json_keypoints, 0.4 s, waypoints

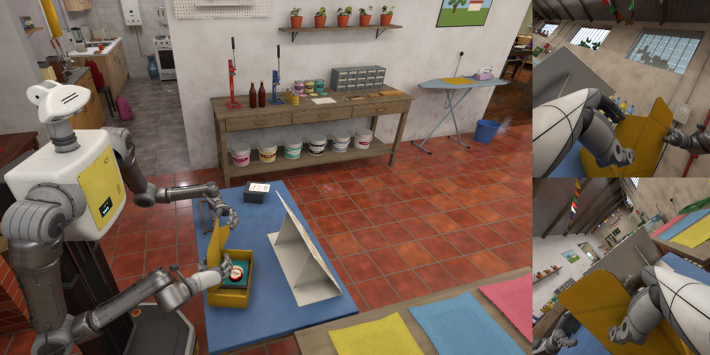R 471 -47 967, 2 96 -28, 100 -2 0, 55, tips 13 15 134, 25 86 136, 6 87 136, -12 87 131. L 470 163 940, -13 -98 -15, -89 18 -41, 56, tips 13 -15 134, 25 -86 135, 6 -88 135, -11 -87 132. Base. Camera 646 -816 1821, 2 84 -54, 100 -2 0
{"right": {"points": [468.5, -162.5, 1000.1, 433.2, -46.4, 966.8, 508.7, -47.9, 967.1], "thumb": [12.7, 15.0, 134.1], "index": [24.9, 86.2, 135.5], "middle": [6.5, 87.2, 135.5], "ring": [-12.0, 87.2, 131.0]}, "left": {"points": [485.3, 280.4, 958.1, 435.9, 169.8, 924.4, 503.3, 155.9, 955.7], "thumb": [12.8, -15.1, 134.1], "index": [25.4, -85.5, 135.3], "middle": [6.3, -88.4, 135.5], "ring": [-10.9, -87.3, 131.6]}, "base": [0.0, 0.0, 0.000]}

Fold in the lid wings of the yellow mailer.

{"right": {"points": [468.5, -162.4, 1000.0, 433.2, -46.3, 966.8, 508.5, -47.8, 967.1], "thumb": [12.9, 14.8, 134.1], "index": [24.9, 85.9, 135.5], "middle": [6.5, 87.4, 135.5], "ring": [-11.0, 87.2, 132.0]}, "left": {"points": [504.6, 275.4, 950.6, 446.7, 170.0, 914.0, 507.7, 149.7, 953.1], "thumb": [13.2, -14.9, 134.1], "index": [26.5, -109.4, 133.3], "middle": [6.4, -65.0, 127.6], "ring": [-10.9, -87.2, 131.6]}, "base": [0.0, 0.1, 0.000]}
